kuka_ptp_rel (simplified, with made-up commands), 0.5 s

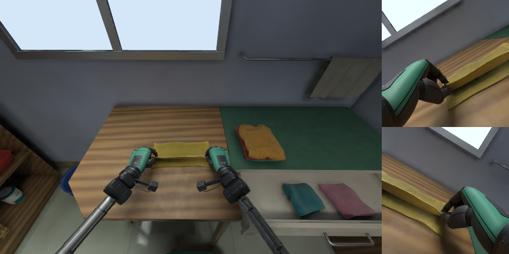R joints -6 14 -24 103 -29 -21 50, 490 -72 818, 54 24 -81, 83 5 56, 0, tips 14 42 123, 17 52 125, 6 45 63, -10 43 56, -22 42 51. L joints -8 27 -20 105 -20 -17 53, 489 155 817, 53 -23 -81, -83 5 -56, 0, tips 16 -39 123, 17 -55 125, 7 -45 63, -10 -43 56, -22 -42 51. Torso joints 316. Base. Head 0 41. Camera 109 0 1375, 71 0 -70, 0 -100 0

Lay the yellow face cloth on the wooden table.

R: PTP_REL {A1 -1.83, A2 -2.65, A3 1.96, A4 -1.43, A5 -3.73, A6 3.88, A7 0.42}
L: PTP_REL {A1 -1.37, A2 -2.17, A3 1.47, A4 -1.20, A5 -2.34, A6 2.87, A7 -0.23}
